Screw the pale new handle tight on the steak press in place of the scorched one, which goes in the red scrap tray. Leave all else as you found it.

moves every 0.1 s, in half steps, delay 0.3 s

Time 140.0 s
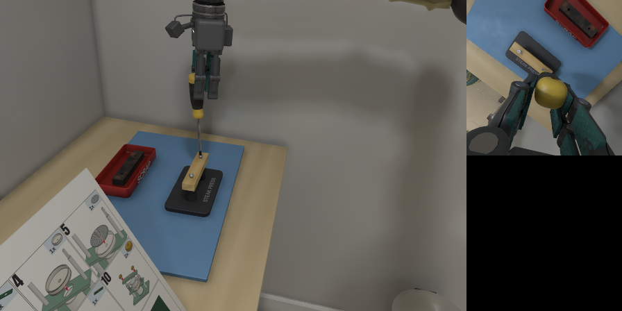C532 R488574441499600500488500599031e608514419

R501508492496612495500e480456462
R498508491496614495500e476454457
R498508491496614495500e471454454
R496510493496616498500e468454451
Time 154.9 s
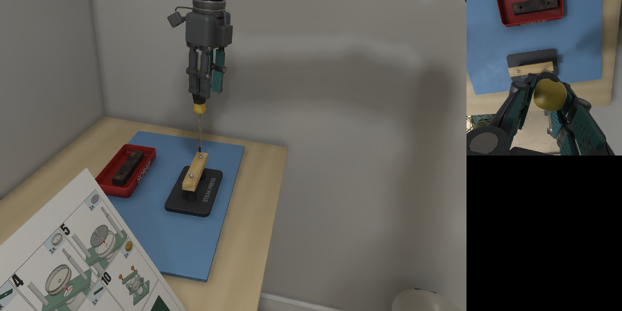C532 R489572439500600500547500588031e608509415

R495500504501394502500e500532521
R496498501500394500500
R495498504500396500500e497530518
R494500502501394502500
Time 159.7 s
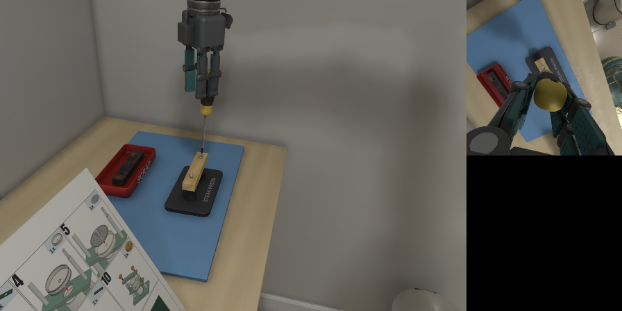C532 R487572438500600500567500426031e596488394

R505498503500386500500
R503500503500390500500e518548545
R501500502500390500500
R504500505500390500500e513544536
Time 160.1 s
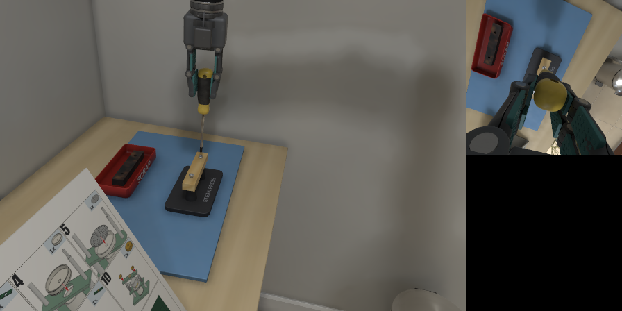C532 R488572438500600501600500504031e604498406

R502500506500392500500
R500500506501394502500e508540530
R498498504501394502500
R500498503501394502500e504536526
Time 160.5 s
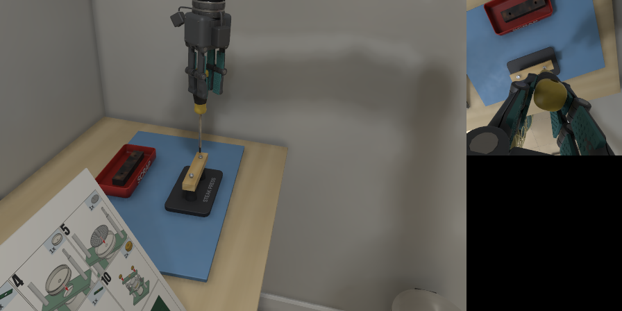C532 R489572439500600500571500570031e607508415

R497500503500396500500
R495500504502396499500e496532520
R494498502501394502500
R497500503501394502500
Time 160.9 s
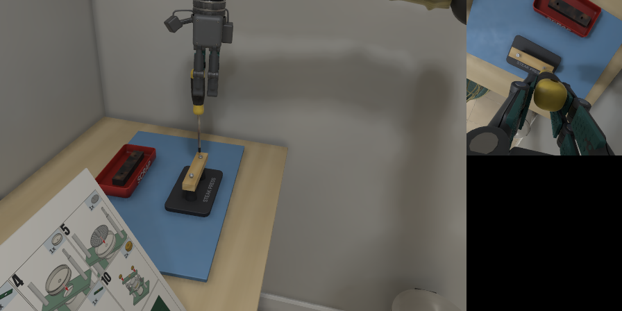C532 R489572440500600500489500599031e609516421

R496498501501394502500e496528517
R492500499500394500500
R492500499500394500500
R493498498501394502500e495522512
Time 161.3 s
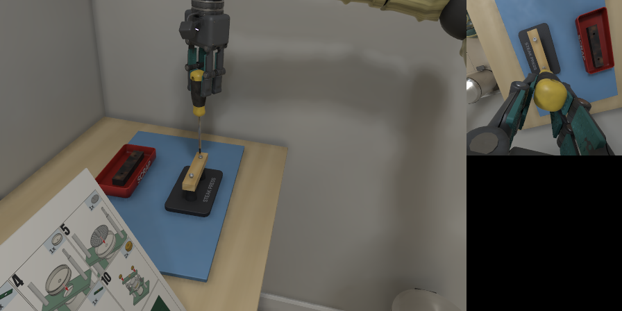C532 R488572441500600500422500562031e608522424

R495498497501408502500
R497500497501448502500
R499498498500482500500
hold
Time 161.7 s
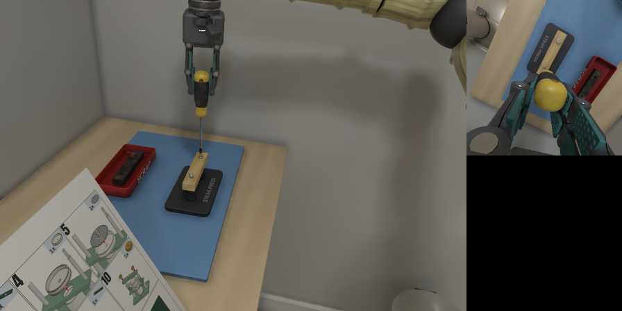C532 R486572441500600500401500487031e606527427

hold
R499508498
R499516498
R500518497
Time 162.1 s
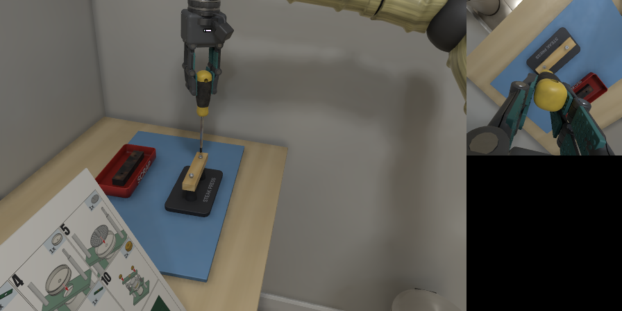C532 R486572441500600500407500464031e606528428

R500514497500508500500
R503506497500546500500e504500499
R504508499500584500500
R504508499497602500500
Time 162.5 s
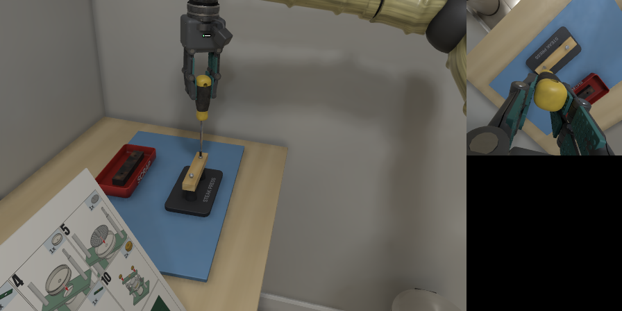C532 R486575441500600500407500464031e606529428

R503508497497606500500e505482490
R503508497497608500500e503484492
R502508499498608501500e504480489
R502508499498606501500e504476486
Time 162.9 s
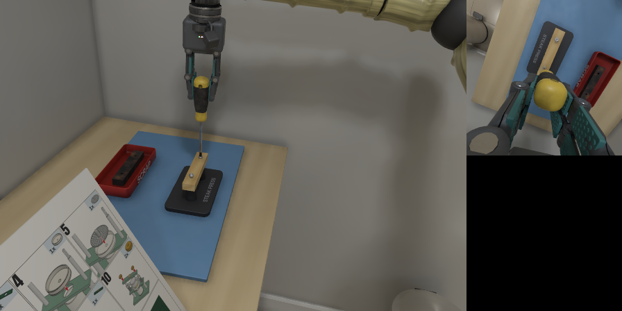C532 R487575441500600501401500515031e607526427

R503508497500606500500e504476486
R503508497500608500500e505474485
R505508496500608500500e503470482
R503508495499606498500e500468479
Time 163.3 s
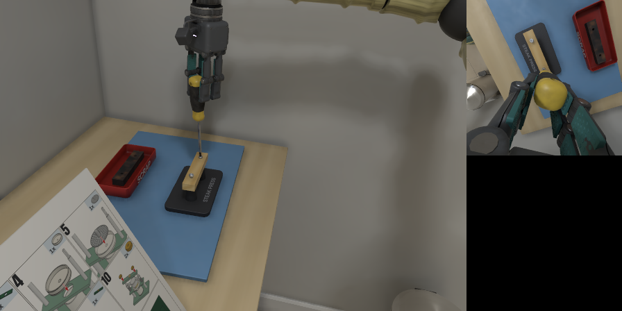C532 R488575441500600500442500581031e607521424

R503508495499608498500e496466477
R500508494497608497500e492464473
R500508494497610497500e488462471
R499508493497610497500e485460468
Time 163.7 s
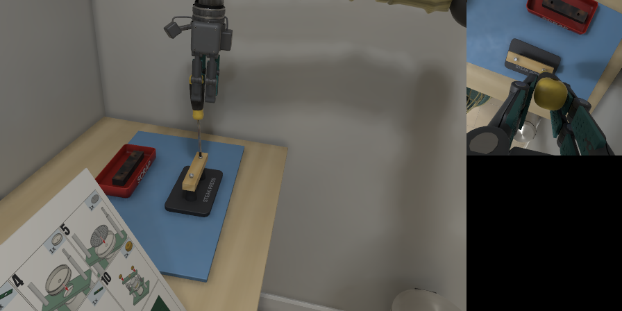C532 R489575440499600500518500598031e608515420

R498508491497612497500e481456463
R498508491497612497500e479456460
R496508493496614498500e473454457
R496508495496616498500e469454453
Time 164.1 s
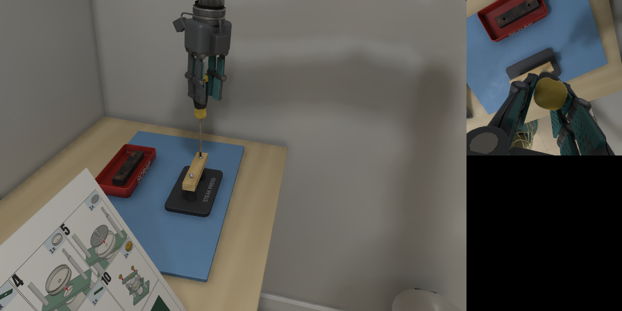C532 R489575439499600501584501555031e607506414

R495510497496618498500e464454449
R493510498497618497500e458454446
R494508500496618495500e453456443
R494508500496618495500e449458438
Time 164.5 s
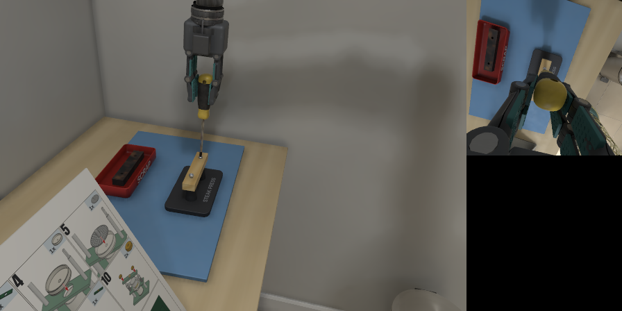C532 R488575438499600501599501484031e603496404

R497498500497588497500e459468450
R500484497497540497500
R503478497497480497500
R504486499499424498500e528526542
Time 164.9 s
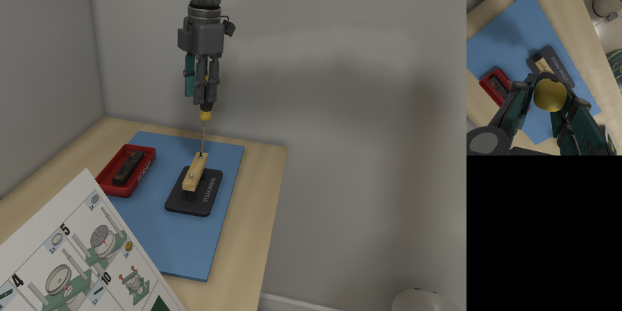C532 R486575438499600501541502409031e594486392

R504496499500392500500e543542561
R506502500500386500500
R507500499500384500500e537548558
R506498498501384502500
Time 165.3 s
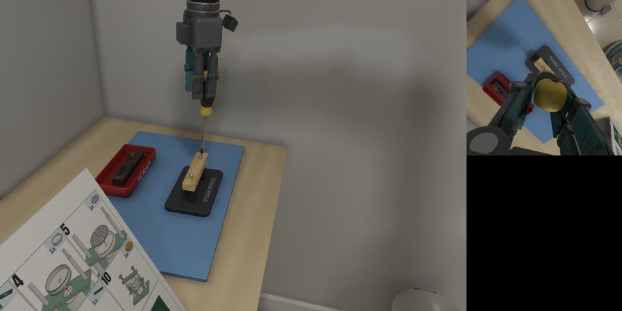C532 R487572438500600500550500413031e595487392

R505498503501386502500e529550552
R504500505500388500500
R503500503500388500500e517548544
R503498503500388500500
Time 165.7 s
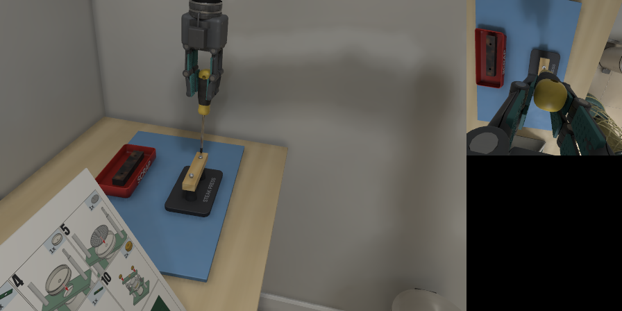C532 R488573438500600500598500482031e603496404

R503498503501390502500e512542535
R500500503501392502500
R500500503502394499500e504540529
R498498504500396500500
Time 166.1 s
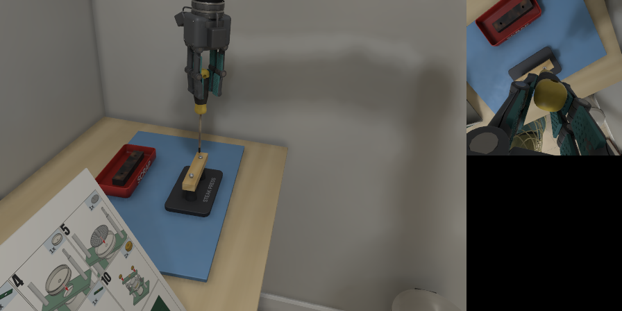C532 R489573439500600500578500562031e607507414

R498500504500396500500
R497500503501394502500e500532521
R496500501501394502500
R497500503501394502500e497530518
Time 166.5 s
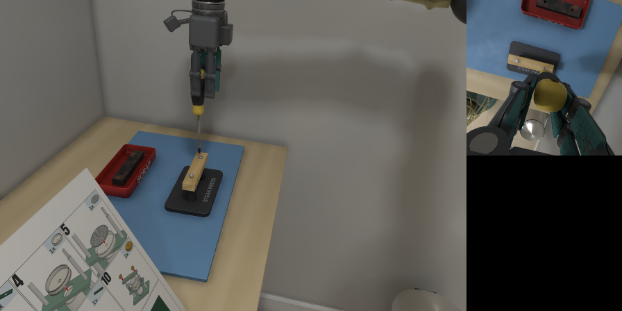C532 R489573440500600500510500600031e608515420

R496498501500394500500
R494498500501394502500e495526515
R493498498501394502500
R496500498501394502500e496524514
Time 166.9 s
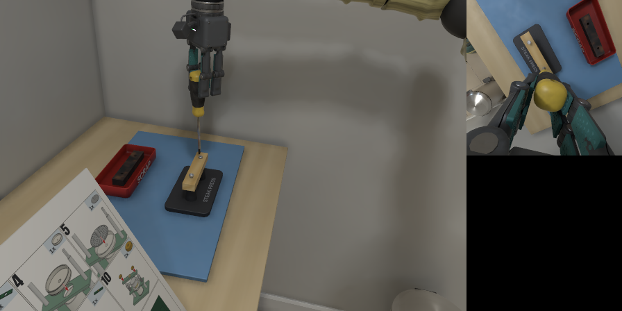C532 R488573441500600500436500576031e608522424

R495498497501394502500
R495500497502408499500e494522511
R497498497502448499500
R500500497500484500500
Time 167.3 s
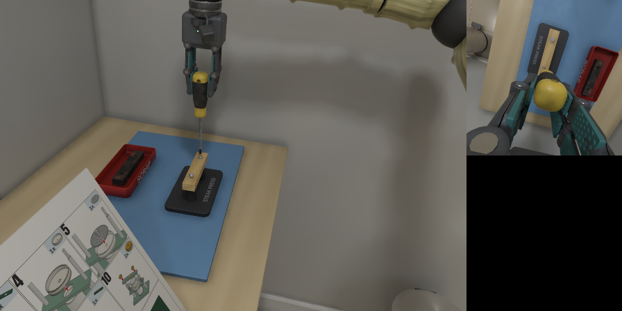C532 R487573441500600500400500507031e607527427

hold
hold
R497500503500500500500
R497504505
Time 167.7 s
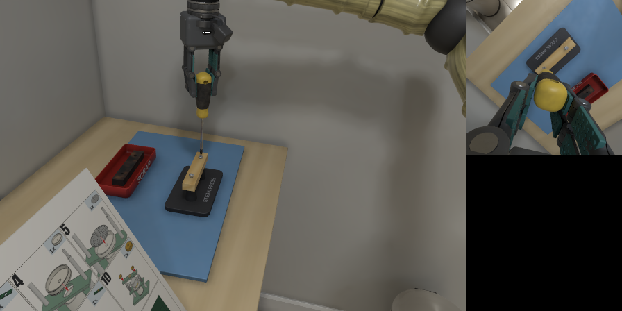C532 R486573441500600500407500464031e606530429

R500508503
R500510500
R500512497
R500512497500506500500
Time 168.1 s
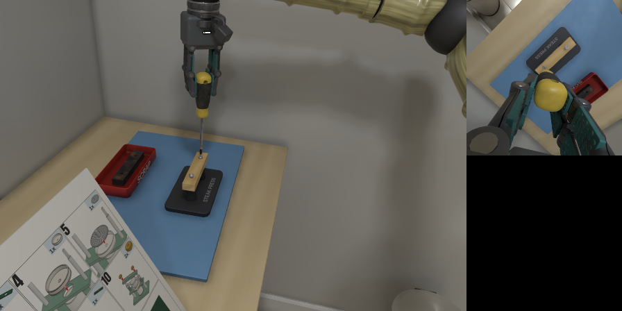C532 R486573441500600500407500464031e606530429

R502510499500542500500
R504512499499582498500
R504512499499600498500e505486493
R503512497497604500500e505488493
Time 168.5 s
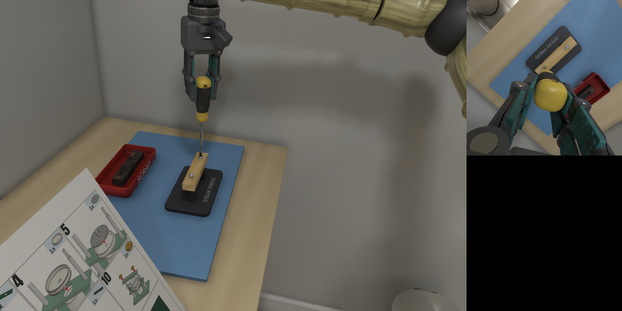C532 R486576441500600500406500466031e606531429

R502512499497604500500e505484490
R502512499497604500500e504480489
R502512496500604500500e505478488
R503512497500604500500e505478488
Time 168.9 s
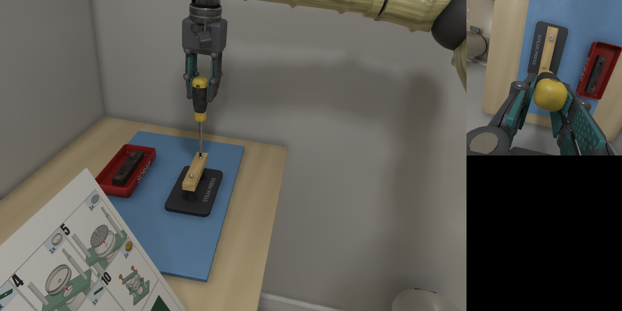C532 R487576441500600501405500532031e607527427

R503512497498604501500e505478488
R503512497497608500500e504474483
R502512496499610498500e499470480
R503512495499610498500e497468479
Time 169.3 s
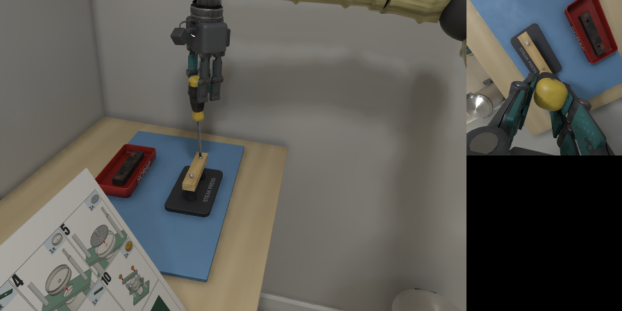C532 R488576441500600500455500589031e608521424

R502512496499596498500e496470480
R502512496497576497500e493476482
R500512497497554497500e492484488
R500512497499534496500
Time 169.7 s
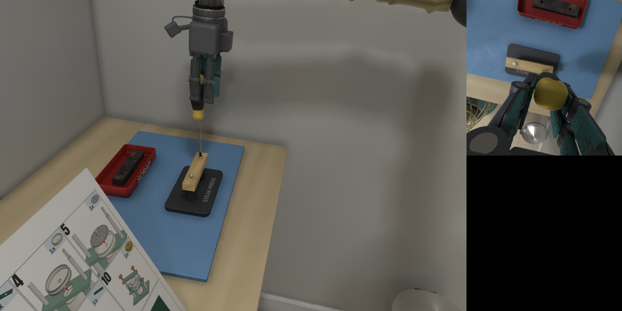C532 R489576440499600500533500595031e609515420

R500512500500518497500
R500512500
R500512500499506498500
hold
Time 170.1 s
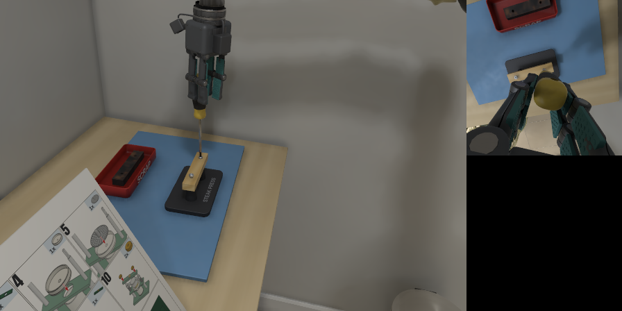C532 R489576439499600501565500576031e608511417

hold
R501510502499500498500
R501508502499496498500
R501496502499494498500
R500480500
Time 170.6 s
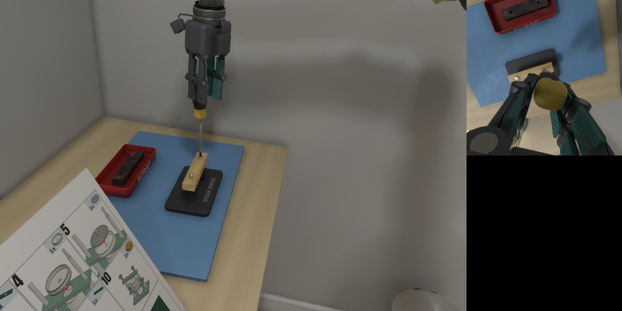C532 R489576439499600501568500573031e608510417

R499468496502470499500e496500501
R498466491502426499500e499514511
R495478486502398499500e500524518
R495492476503390500500e500526518
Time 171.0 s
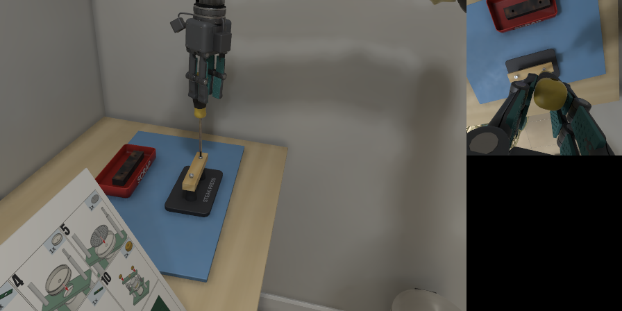C532 R489575440499600499566501576031e608510417

R493498464501386502500e500528518
R491496460500386500500e496526517
R489498460500386500500e492524515
R489500460500386500500e492524515
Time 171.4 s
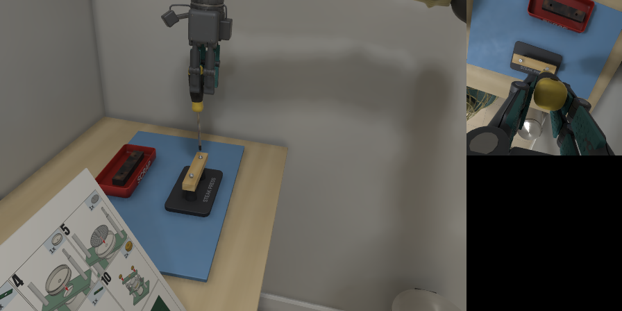C532 R488570436500600500504500600031e608515420

R489500457500384500500e491524514
R490498455501384502500e489520512
R490500458501392502500e491518511
R493500464500406500500e489516509
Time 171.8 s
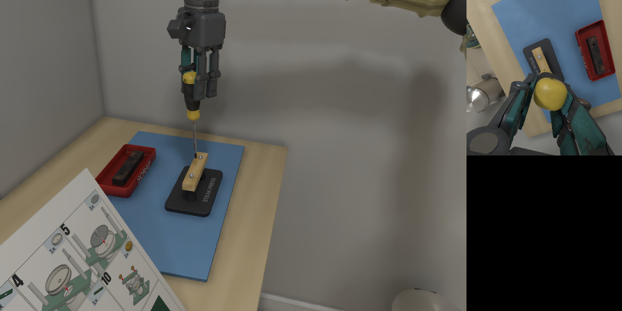C532 R486569429500600500434500575031e607520423

R495504473500424500500e491516508
R495508486500446500500
R498506494500466500500
R500504497500482500500
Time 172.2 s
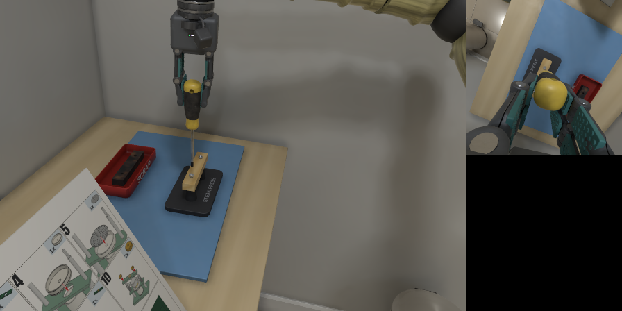C532 R484570419500600501400500494031e604524425

R500502497500492500500
hold
hold
R499502508500508500500
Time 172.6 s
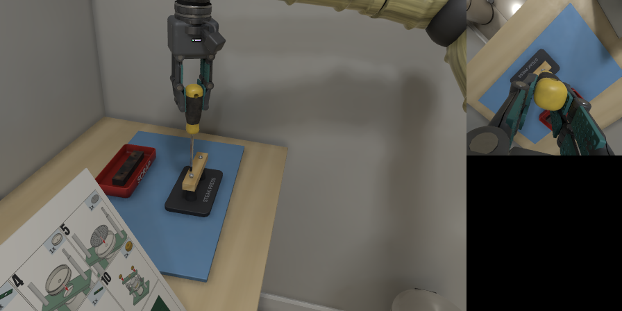C532 R483571417500600500406500465031e604526426

R502506517500516500500
R502510514499520498500
R501512504500518500500
R500512497500510500500
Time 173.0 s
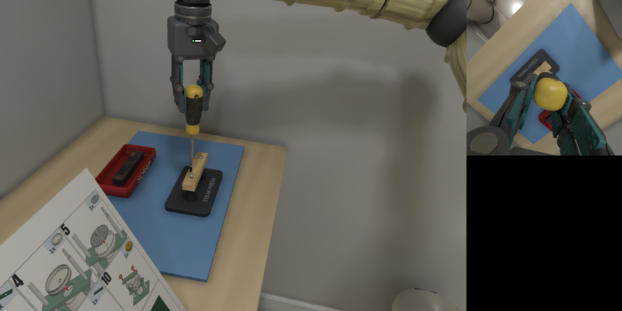C532 R483571417500600500406500465031e604526426

R500510497
R499510498
R500508500
R499508498500500500500
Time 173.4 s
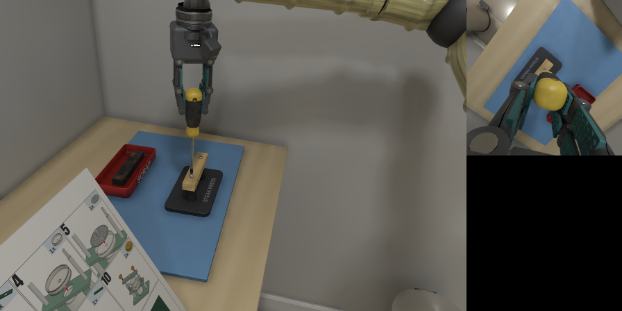C532 R483574420500600500403500478031e604526427

hold
hold
R500508500500546500500e503498500
R500510500500590500500e505488493
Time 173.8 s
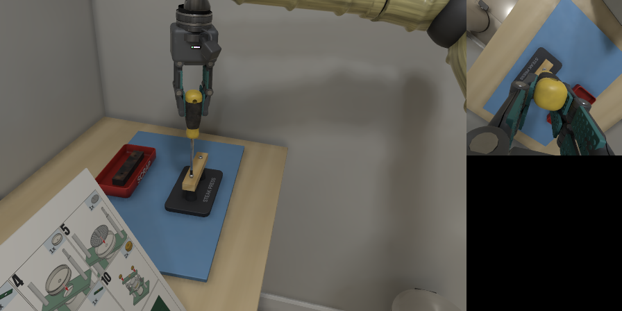C532 R483575420500600500402500478031e604526427

R501508502499606498500e505478488
R501508502500608500500e507476486
R501508502500608500500e505474485
R503508500500608500500e505470482
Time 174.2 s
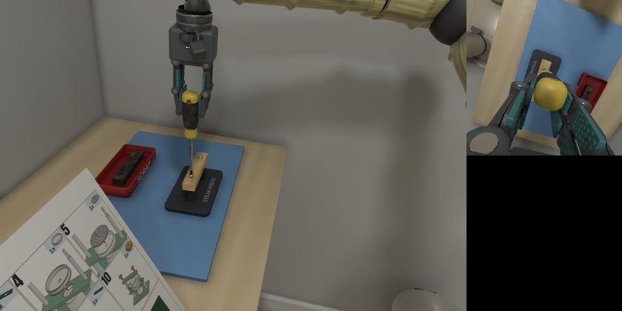C532 R484575420500600500401500511031e604525426

R503508500500608500500e504468480
R503508497502608499500e503468479
R503508497500610497500e503466476
R503508497500608497500e499462472
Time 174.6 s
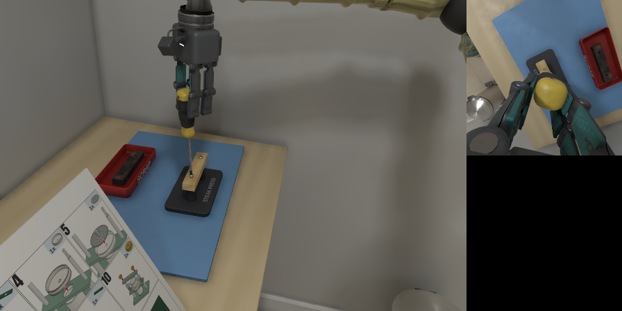C532 R484575420500600499447501585031e605519423

R503508495500608497500e496458469
R502508493499608496500e494456466
R502508493497610497500e488454462
R499510493497612497500e486452459
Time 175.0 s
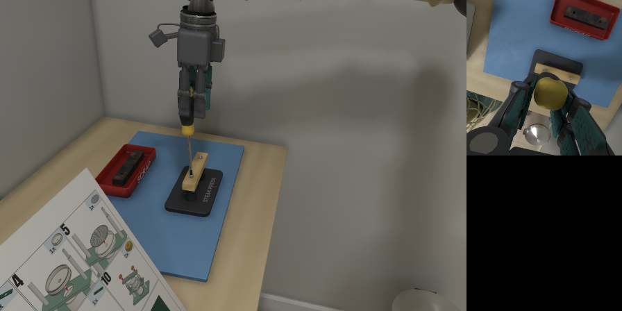C532 R485575419499600500525500597031e607512418

R499510493497612497500e482450455
R496510493497614497500e477450449
R495510494497614497500e473450444
R495510494496614495500e467450441
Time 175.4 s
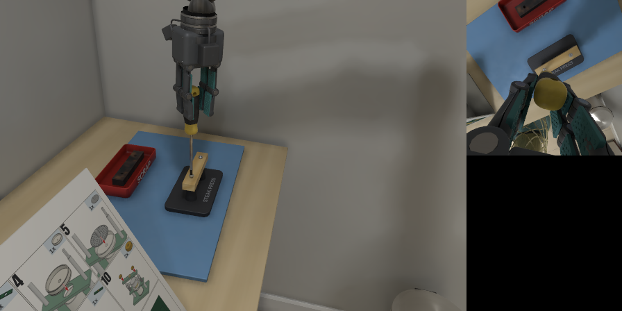C532 R485575418498600500588501547031e606502410

R495510497496614495500e465450438
R495510497497614497500e459452435
R496510498496614495500e455454430
R496510501496614495500e450458427
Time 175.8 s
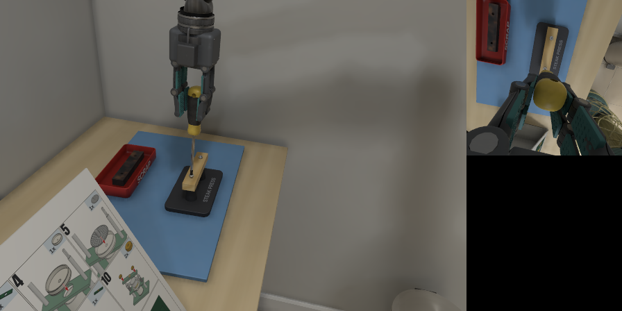C532 R484575417498600501593502464031e601490398

R497502500496594495500e457468439
R499488498497548497500
R503480497497492497500
R505484496499434498500e525524544
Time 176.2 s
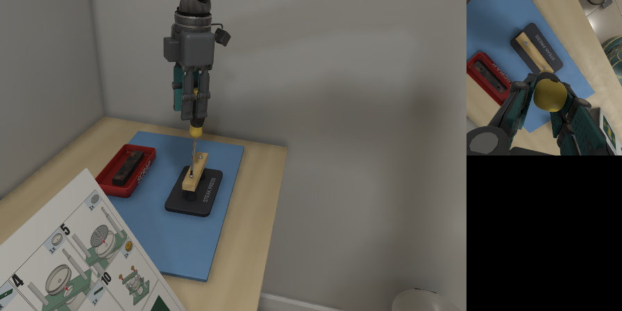C532 R483575418499600501536501407031e593480382

R503496497500398500500e538540571
R506500500500386500500e539548578
R506498500500384500500
R506498498501384502500e531552569
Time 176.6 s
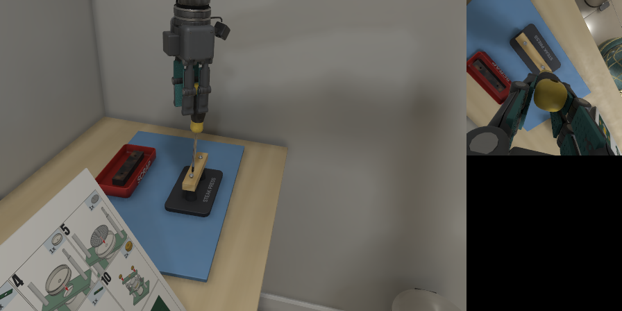C532 R483572417500600500555500416031e594480382

R504500499501384502500
R505500503501384502500e524556561
R504500505500384500500
R504500505500388500500e512552550
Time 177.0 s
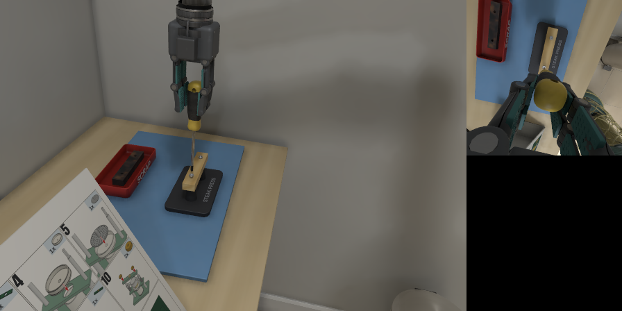C532 R484572417500600500599500489031e601490398

R503500503500390500500
R502500506501390502500e509546540
R500500506501390502500
R500498506501392502500e502544533
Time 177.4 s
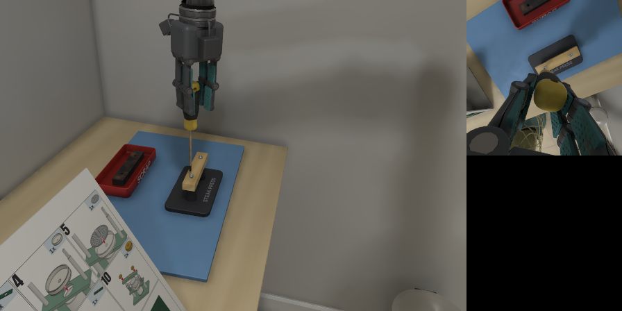C532 R485572418500600500573500568031e605502410

R498498504503392500500
R498500504503394500500e497538527
R497500503500394500500
R495500504500394500500
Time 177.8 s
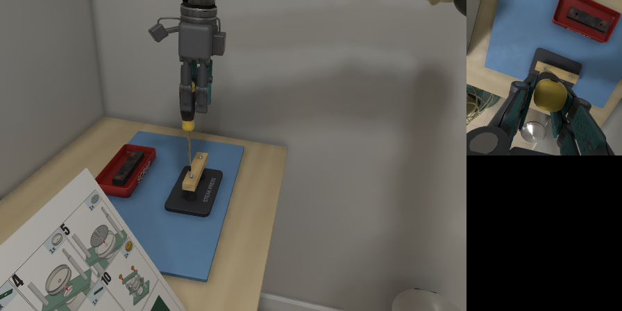C532 R485572420500600500500500600031e607511417

R494500502501394502500e493532519
R494498500501396502500
R493500501500396500500e490530516
R492498499500394500500
